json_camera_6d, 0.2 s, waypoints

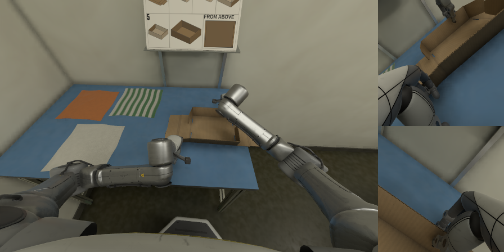R 192 -89 814, 0 61 79, 9 -79 61, 0, tips 17 41 134, 24 54 135, 3 54 135, -11 56 131. L -52 130 658, 0 64 77, -19 75 -63, 29, tips 15 -20 122, 17 -82 123, 7 -47 81, -11 -43 71. Base. Head 5 50. Camera 1414, 0 -64 -77
{"right": {"position": [0.192, -0.089, 0.814], "rotation": [-0.996, -0.067, 0.054, 0.086, -0.787, 0.610], "gripper": 0.000, "thumb": [0.017, 0.041, 0.134], "index": [0.024, 0.054, 0.135], "middle": [0.003, 0.054, 0.135], "ring": [-0.011, 0.056, 0.131]}, "left": {"position": [-0.052, 0.130, 0.658], "rotation": [0.981, 0.150, -0.123, -0.194, 0.750, -0.632], "gripper": 0.029, "thumb": [0.015, -0.020, 0.122], "index": [0.017, -0.082, 0.123], "middle": [0.007, -0.047, 0.081], "ring": [-0.011, -0.043, 0.071]}, "base": [0.000, 0.000, 0.000], "head": [0.086, 0.871]}

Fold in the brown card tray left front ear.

{"right": {"position": [0.192, -0.087, 0.817], "rotation": [-0.997, -0.059, 0.052, 0.079, -0.782, 0.619], "gripper": 0.000, "thumb": [0.017, 0.073, 0.119], "index": [0.020, 0.036, 0.126], "middle": [0.005, 0.043, 0.129], "ring": [-0.011, 0.048, 0.127]}, "left": {"position": [-0.061, 0.118, 0.663], "rotation": [0.975, 0.172, -0.138, -0.221, 0.739, -0.637], "gripper": 0.028, "thumb": [0.014, -0.020, 0.123], "index": [0.017, -0.082, 0.123], "middle": [0.006, -0.047, 0.080], "ring": [-0.011, -0.043, 0.071]}, "base": [0.000, -0.001, 0.000], "head": [0.090, 0.859]}
